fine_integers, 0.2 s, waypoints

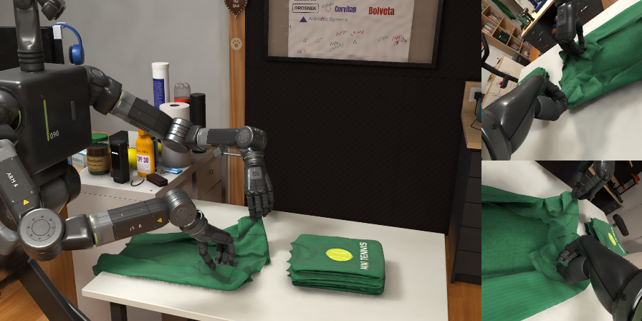R 527 -43 826, 5 -2 -100, 51 86 0, 0, tips 16 45 121, 20 58 124, 4 59 124, -13 56 122, -28 58 109. L 572 165 888, 8 3 -100, -37 93 0, 0, tips 16 -45 122, 21 -57 126, 4 -53 124, -13 -48 122, -27 -50 110. Base. Camera 982 -1191 1531, -30 90 -32, 95 32 0
52711,-4337,82637,8189,29804,-180,0,1648,4486,12066,2048,5795,12422,376,5854,12408,-1259,5643,12196,-2767,5826,10921,57207,16507,88760,-5757,30032,269,0,1598,-4517,12214,2116,-5651,12640,399,-5313,12442,-1285,-4794,12190,-2716,-4959,10955,0,0,0

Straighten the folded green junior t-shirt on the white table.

52819,-4198,82627,8235,29746,-170,0,1841,6370,11172,2009,4494,11927,431,5217,12168,-1245,5529,12194,-2769,5637,10920,57208,16505,88765,-5755,30031,278,0,1915,-6781,11074,1953,-3609,11731,437,-4734,12102,-1284,-4866,12187,-2792,-5095,10955,27,-2,0
